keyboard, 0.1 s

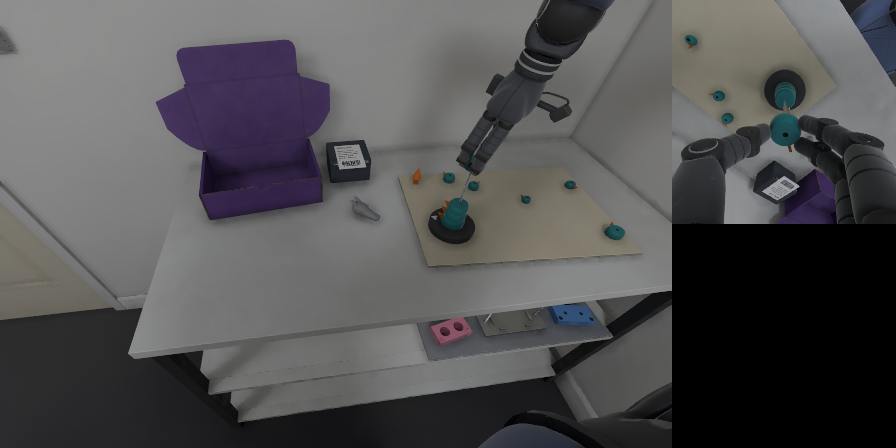R 291 372 540, -13 99 11, -67 0 -74, 30, tips 0 -27 176, 15 27 178, -15 24 178. Base. Camera 594, 0 73 69, 100 0 0

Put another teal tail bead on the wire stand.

> f18 x15
